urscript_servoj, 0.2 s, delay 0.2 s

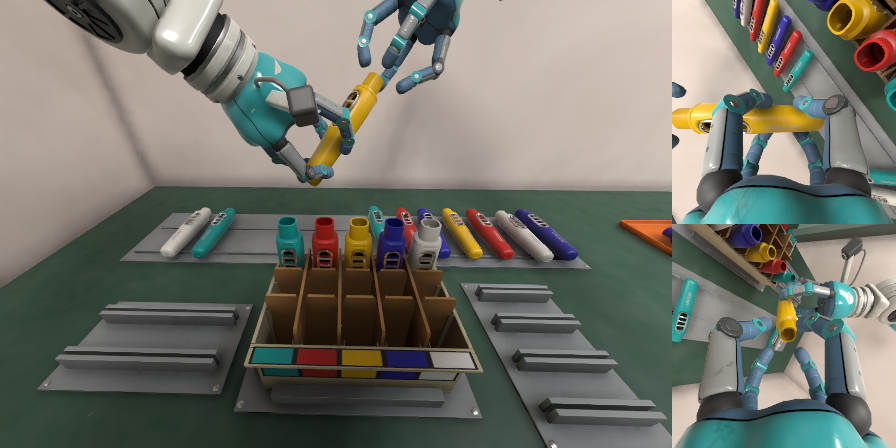R joints 91 33 -77 50 140 -90 -46, 517 -61 297, -42 56 -71, 26 83 50, 40, tips 0 -27 123, 26 0 123, 0 27 123, -27 0 123. L joints 96 47 -101 118 -141 34 -64, 465 14 208, 45 -57 -69, -85 -3 -53, 35, tips 0 23 122, 26 0 122, 0 -26 122, -24 0 122. Torso joints 447. Base. Head 0 34. Camera 166 0 305, 83 0 -56, 0 -100 0
servoj([1.5871, 0.5678, -1.3511, 0.8783, 2.4483, -1.5724, -0.8098]) # right
rq_move(174) # right
set_thumb([0.000, -0.027, 0.123]) # right
set_index([0.026, 0.000, 0.123]) # right
set_middle([0.000, 0.027, 0.123]) # right
set_ring([-0.027, 0.000, 0.123]) # right
servoj([1.6717, 0.8142, -1.7615, 2.0572, -2.4591, 0.5890, -1.1221]) # left
rq_move(183) # left
set_thumb([0.000, 0.023, 0.122]) # left
set_index([0.026, 0.000, 0.122]) # left
set_middle([0.000, -0.026, 0.122]) # left
set_ring([-0.024, 0.000, 0.122]) # left
set_torso([0.447])
set_base([0.000, 0.000, 0.0000])
set_head([0.0012, 0.5897])

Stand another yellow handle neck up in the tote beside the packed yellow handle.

servoj([1.5715, 0.5844, -1.3525, 0.9816, 2.4248, -1.4840, -0.7559]) # right
rq_move(202) # right
set_thumb([0.000, -0.018, 0.123]) # right
set_index([0.018, 0.000, 0.123]) # right
set_middle([0.000, 0.019, 0.123]) # right
set_ring([-0.018, 0.000, 0.124]) # right
servoj([1.6691, 0.8141, -1.7599, 2.0605, -2.4629, 0.5927, -1.1199]) # left
rq_move(214) # left
set_thumb([0.000, 0.008, 0.115]) # left
set_index([0.004, 0.000, 0.112]) # left
set_middle([0.000, -0.004, 0.112]) # left
set_ring([-0.002, 0.000, 0.112]) # left
